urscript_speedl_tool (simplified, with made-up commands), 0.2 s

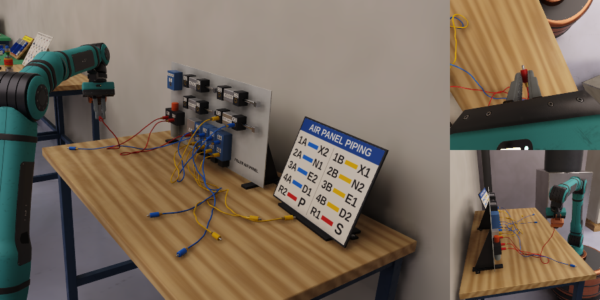R -435 433 1593, 13 93 -33, -94 0 -35, 13. Base. Camera 617, 2 32 95, 100 -5 0

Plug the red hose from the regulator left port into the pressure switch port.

speedl(in_tool([-0.032, -0.049, -0.112, 0.32, -0.01, -0.85]), a=5)
rq_move(255)
set_base([0.000, 0.000, 0.00])
